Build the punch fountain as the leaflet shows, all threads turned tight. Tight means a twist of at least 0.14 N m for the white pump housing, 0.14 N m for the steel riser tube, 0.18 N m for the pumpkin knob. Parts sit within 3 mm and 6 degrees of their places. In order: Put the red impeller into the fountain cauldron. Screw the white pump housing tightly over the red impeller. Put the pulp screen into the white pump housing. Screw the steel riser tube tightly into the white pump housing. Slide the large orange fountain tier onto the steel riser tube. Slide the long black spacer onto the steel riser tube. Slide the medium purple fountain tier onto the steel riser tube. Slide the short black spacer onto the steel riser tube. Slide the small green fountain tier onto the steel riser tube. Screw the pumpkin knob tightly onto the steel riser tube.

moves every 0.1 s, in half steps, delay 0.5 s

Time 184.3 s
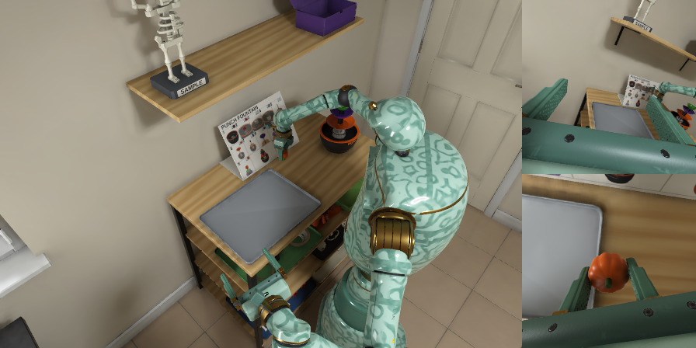C544 R519788582499600501543500590048e588710583 L482698373450507586585483550110e563744328

R581446554500510497500
R581446554499510499500
R582446555500510500500
R582446553500510500500
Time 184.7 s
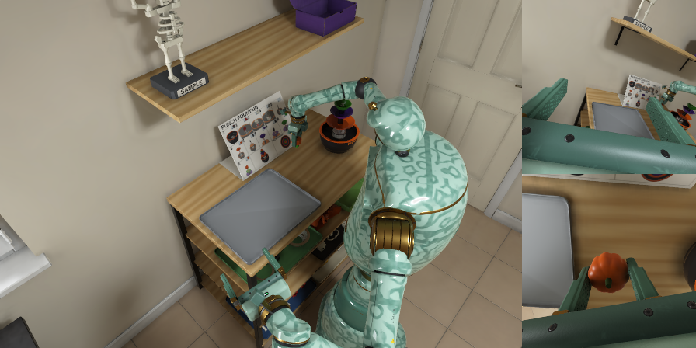C544 R536777593499600501549500587048e607705587 L482697373450507586585483550110e563743328

R579446552500508500500
R579446552500508497500
R581446554500508497500
R581446554500508500500
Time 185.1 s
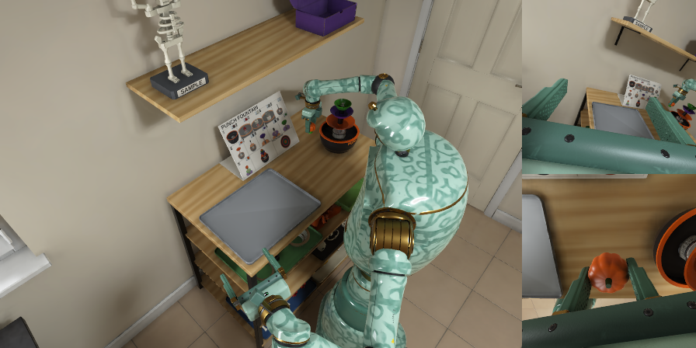C544 R553766604500600500555500584048e623703586 L482698373450507586585483550110e563743328

R581446554500508500500e536504489
R581448554501506499500e529508490
R579454552501504499500
R574478549
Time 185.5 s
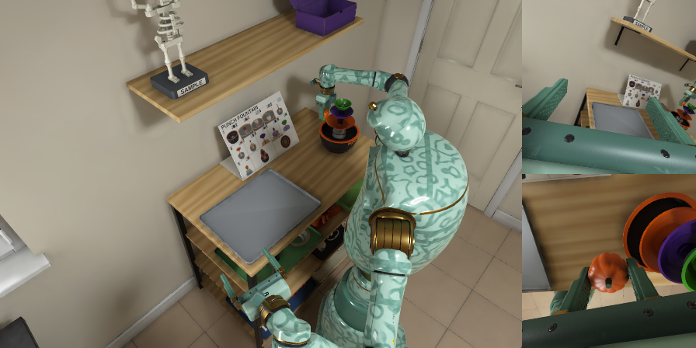C544 R570754615500600500560500580048e635702583 L482698373450507586585483550110e563743328

R566504543500498497500
R541524528501494499500
R515532511500492500500
R501522501500494500500
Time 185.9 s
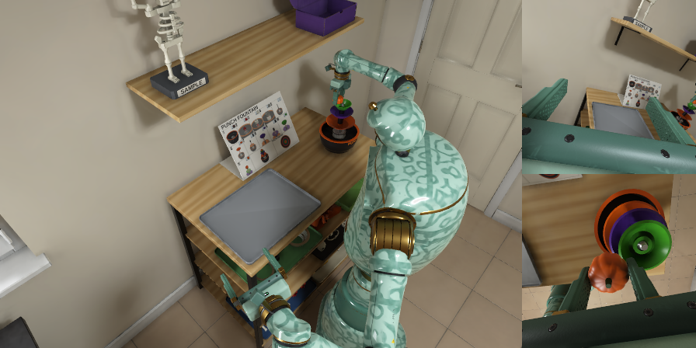C544 R587744626500600500563500577048e642703581 L482697373450507586585483550110e563743328

R500508500
hold
hold
R499500501
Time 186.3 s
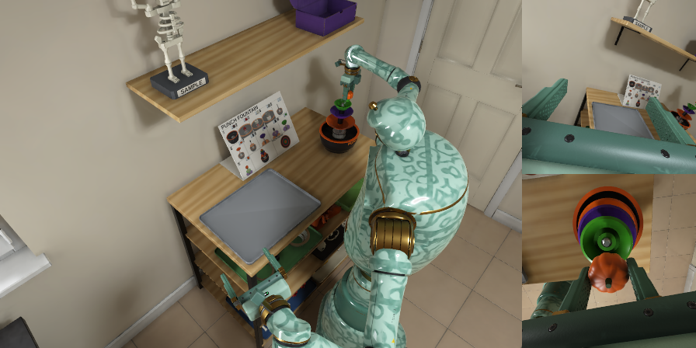C544 R596747633500600500561500579048e644703580 L482697373450507586585483550110e563743328

R494502503
R493504504
R493504507
R493504507
R491504505
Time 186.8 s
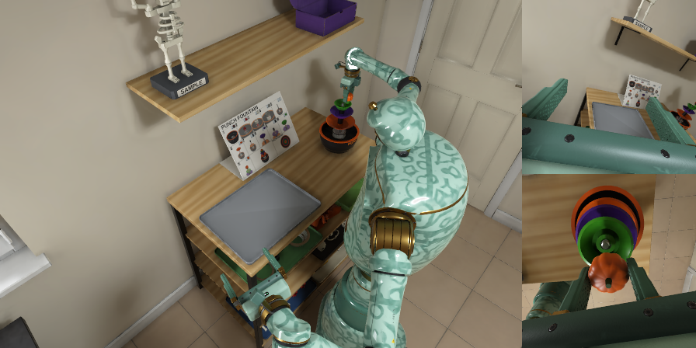C544 R596748633500600500560500580048e644704580 L482697373450507586585483550110e563743328

R491504505
R493504507
R494504505
R496506501
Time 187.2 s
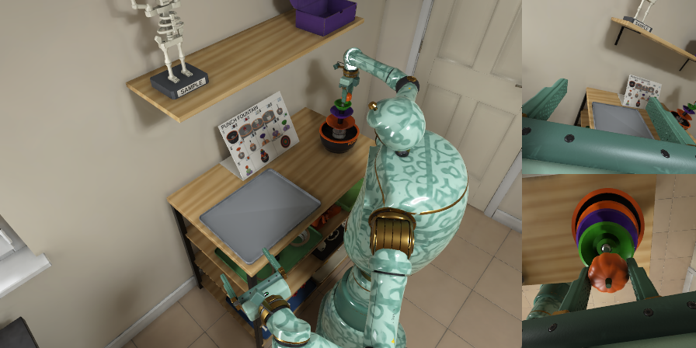C544 R594749634501600500560500580048e642703580 L482697373450507586585483550110e563743328

R497508500
R500510500
R501510501
R500500500
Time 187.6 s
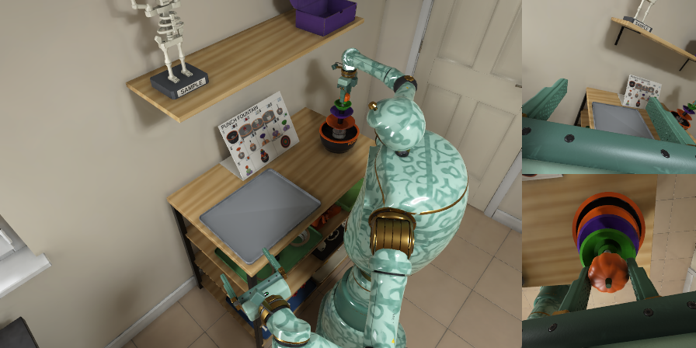C544 R593751635501600500560500580048e640703581 L482697373450507586585483550110e563743328

hold
hold
hold
hold
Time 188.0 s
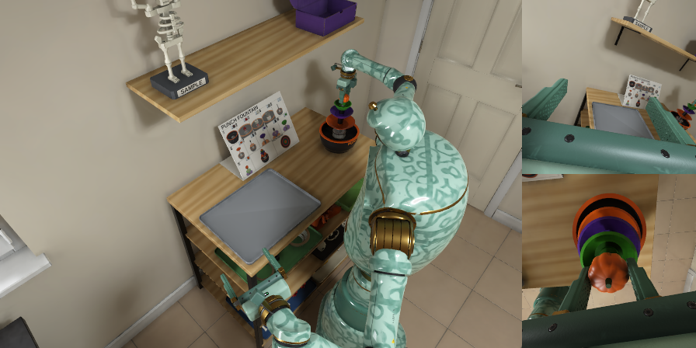C544 R592752635500600500560500580048e640703581 L482698373450507586585483550110e563743328

hold
R501500501
R500500503
hold
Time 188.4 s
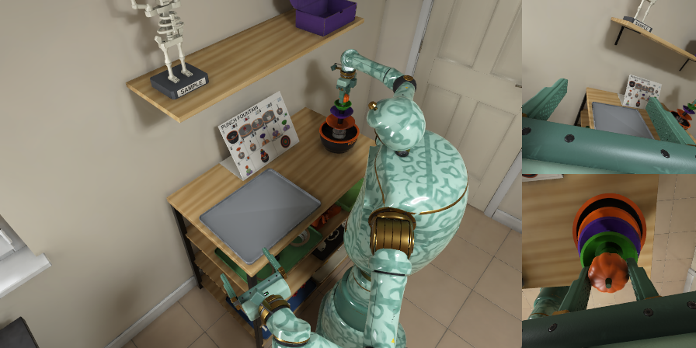C544 R592752635500600500560500580048e640703581 L482698373450507586585483550110e563743328

R499502501
R499502499
R500502497
R500504497
R502502496
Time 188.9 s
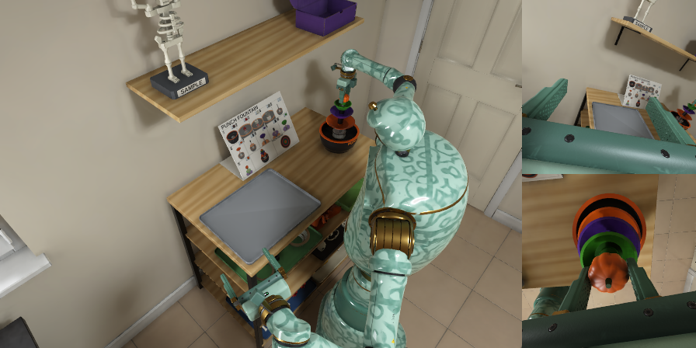C544 R592752635500600500560500580048e640703581 L482697373450507586585483550110e563743328

hold
R503502497
R504504499
R504502502
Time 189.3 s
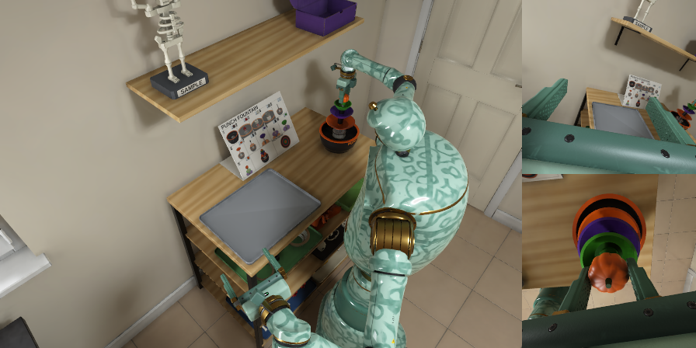C544 R592752635500600500560499580048e640703581 L482697373450507586585483550110e563743328

hold
R503504503
R501504504
R501502504
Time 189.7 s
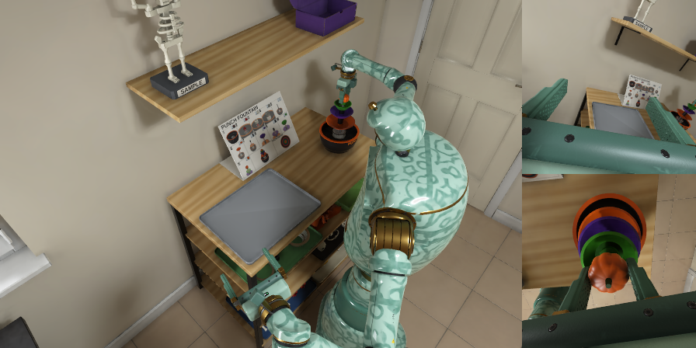C544 R592752635500600500560500580048e641703581 L482698373450507586585483550110e563743328

R498504504
hold
R497502503
R497502500
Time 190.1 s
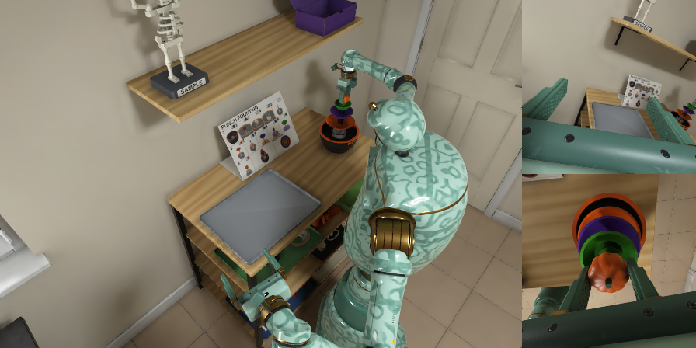C544 R592752635500600500560500580048e640703581 L482698373450507586585483550110e563743328

hold
R499504496
hold
R501502499
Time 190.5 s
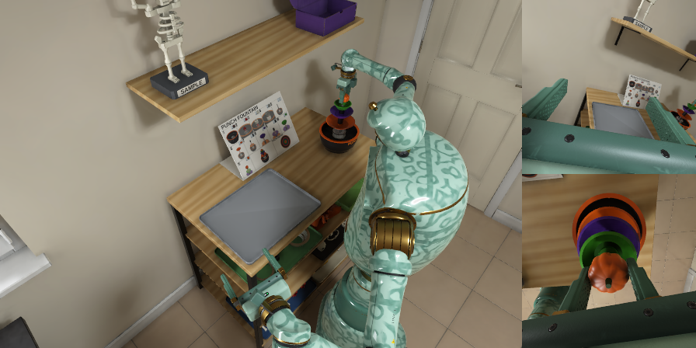C544 R592752635500600500560500580048e640703581 L482698373450507586585483550110e563743328

R503502500
hold
R503502500500500500500
hold
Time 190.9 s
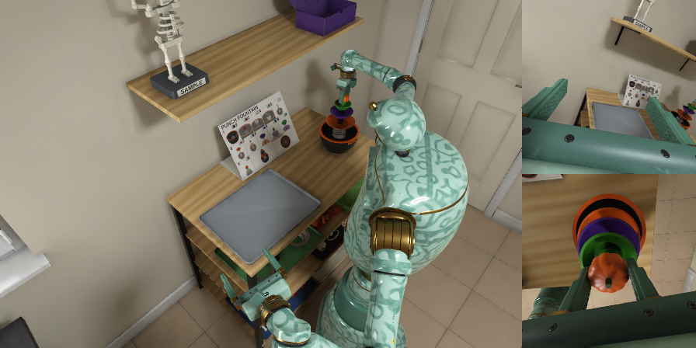C544 R592752635500600501560499580048e640703581 L482697373450507586585483550110e563743328

hold
R500504500
R500508500
R503512500
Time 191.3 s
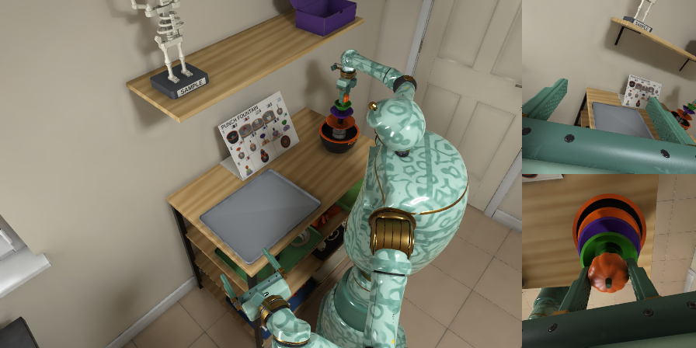C544 R592752635500600500560500580048e640703581 L482698373450507586585483550110e563743328

R501500501
R501500501
hold
hold
hold
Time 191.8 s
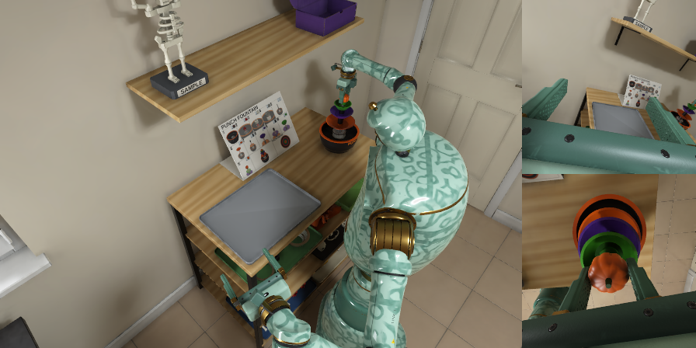C544 R592752635500600501560499580048e641703581 L482698373450507586585483550110e563743328

hold
hold
R501496499
R501494499
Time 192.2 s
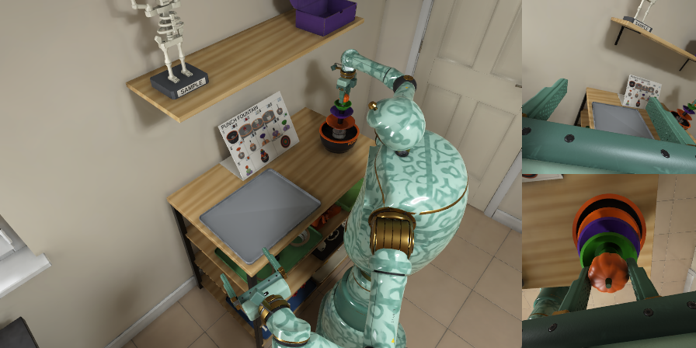C544 R592752635500600500560500580048e640703581 L482698373450507586585483550110e563743328

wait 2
R500502500
R500508500
R500510500
R500500500
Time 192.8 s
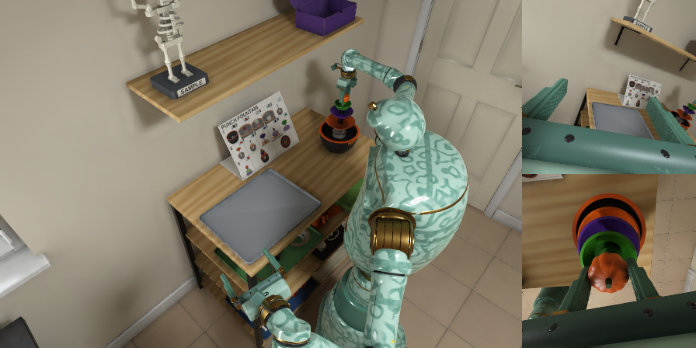C544 R592751635500600500560500580048e641703581 L482697373450507586585483550110e563743328

hold
hold
hold
hold
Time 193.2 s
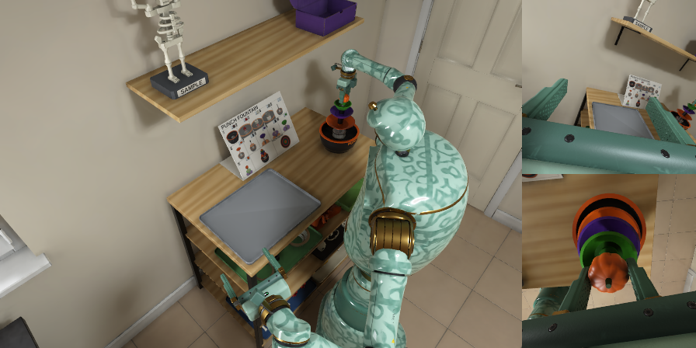C544 R592752635500600500560500580048e641703581 L482697373450507586585483550110e563743328

hold
hold
R500498500
R501494499
R500494500
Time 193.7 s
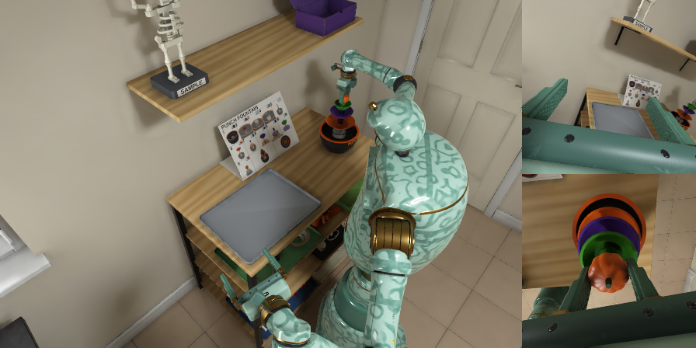C544 R592752635500600500560500580048e640703581 L482697373450507586585483550110e563743328

R500496500
R500500500
R500506500
R500508500
R500508500
R500500500
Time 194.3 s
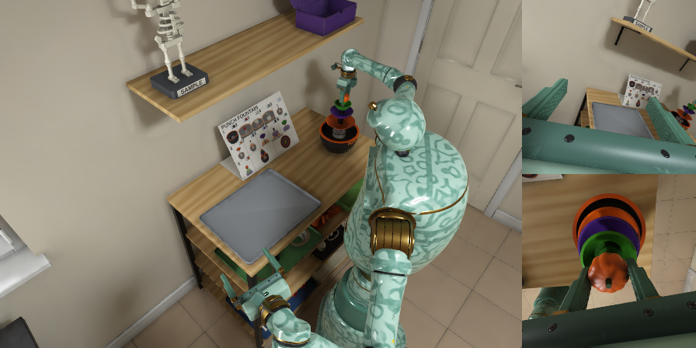C544 R592751635500600500560500580048e640703581 L482697373450507586585483550110e563743328

hold
hold
hold
hold
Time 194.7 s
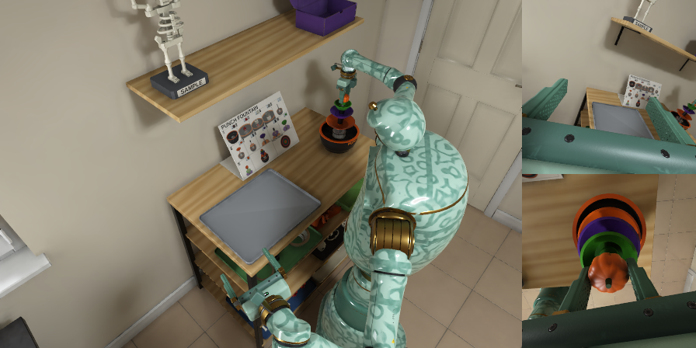C544 R592752635500600501560499580048e640703581 L482697373450507586585483550110e563743328

hold
R500498500
R501496499
R501494499
R500494500
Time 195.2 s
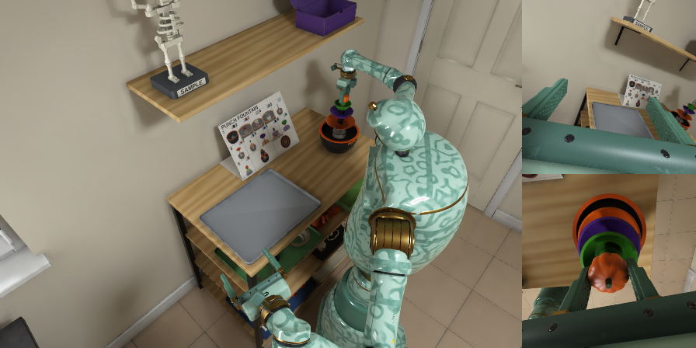C544 R592752635500600500560500580048e640703581 L482697373450507586585483550110e563743328

R499498501
R500504500
R501508501
R501508501
R500500500
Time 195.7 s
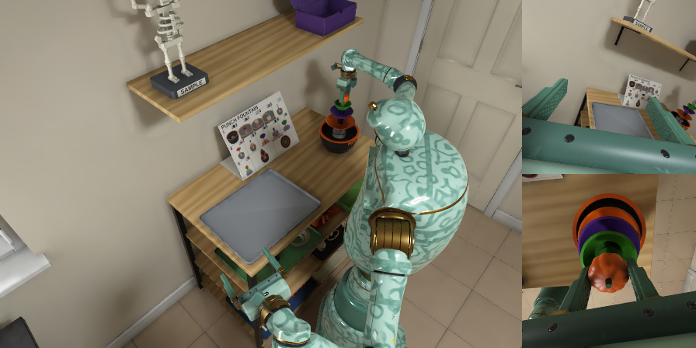C544 R592751635500600500560500580048e640703581 L482697373450507586585483550110e563743328

hold
hold
hold
hold
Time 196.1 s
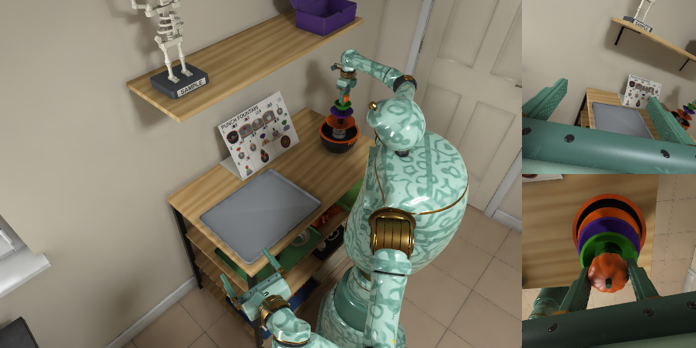C544 R592752635500600500560500580048e640703581 L482697373450507586585483550110e563743328

hold
hold
R501498499
R501494499
R500494500
